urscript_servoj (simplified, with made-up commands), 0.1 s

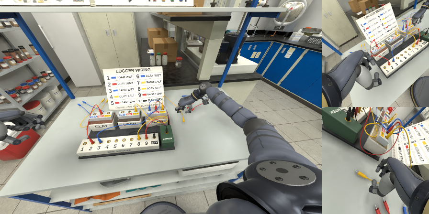R joints 42 55 -34 75 94 -77 -62, 554 -373 39, -1 1 -100, 42 91 0, 15, tips 18 26 106, 17 68 108, 7 43 74, -10 40 66, -21 39 60. L joints 98 76 -88 102 115 -63 0, 499 298 243, -17 -30 -94, -86 51 -1, 14, tips 17 -27 107, 17 -68 108, 6 -43 74, -10 -41 66, -21 -39 60. Torso joints 712. Base. Head -22 42. Camera 128 -32 570, 69 -28 -67, -38 -92 0
right: servoj([0.7347, 0.9542, -0.5957, 1.3007, 1.6493, -1.3495, -1.0797])
right: rq_move(216)
right: set_thumb([0.018, 0.026, 0.106])
right: set_index([0.017, 0.068, 0.108])
right: set_middle([0.007, 0.043, 0.074])
right: set_ring([-0.010, 0.040, 0.066])
right: set_little([-0.021, 0.039, 0.060])
left: servoj([1.7138, 1.3301, -1.5285, 1.7881, 2.0044, -1.1019, -0.0068])
left: rq_move(218)
left: set_thumb([0.017, -0.027, 0.107])
left: set_index([0.017, -0.068, 0.108])
left: set_middle([0.006, -0.043, 0.074])
left: set_ring([-0.010, -0.041, 0.066])
left: set_little([-0.021, -0.039, 0.060])
set_torso([0.712])
set_base([0.000, 0.000, 0.0000])
set_head([-0.3898, 0.7342])

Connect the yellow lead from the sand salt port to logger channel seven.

right: servoj([0.6530, 0.9955, -0.5810, 1.3935, 1.6477, -1.2824, -1.0345])
right: set_little([-0.022, 0.039, 0.059])
left: servoj([1.7143, 1.3310, -1.5281, 1.7901, 2.0039, -1.1019, -0.0056])
left: set_thumb([0.018, -0.027, 0.107])
set_base([0.000, 0.000, -0.0002])
set_head([-0.3872, 0.7342])
